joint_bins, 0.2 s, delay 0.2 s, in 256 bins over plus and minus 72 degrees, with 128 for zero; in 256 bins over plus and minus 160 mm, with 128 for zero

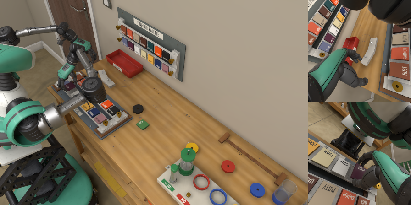R joints 111 11 -90 88 134 -99 -99, 363 53 77, -1 1 -100, -100 1 1, 46, tips 14 15 124, 24 76 125, 7 76 125, -10 43 56, -22 42 51. L joints 116 60 -90 106 101 -61 -4, 544 151 113, 0 0 -100, -64 77 0, 58, tips 15 -10 125, 24 -83 125, 6 -83 125, -10 -40 66, -22 -39 60. Torso joints 160. Base. Camera 28 -1029 1042, 45 51 -73, 74 -67 -1

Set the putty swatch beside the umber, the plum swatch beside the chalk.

128 128 128 128 128 128 128 83 128 128 128 128 128 128 128 128 128 128 128 128 128 128 128 128 128 128 128 128 128 128 154 128 128 128 128 128 128 128 128 128 128 128 128 128 128 128 128 128 128 128
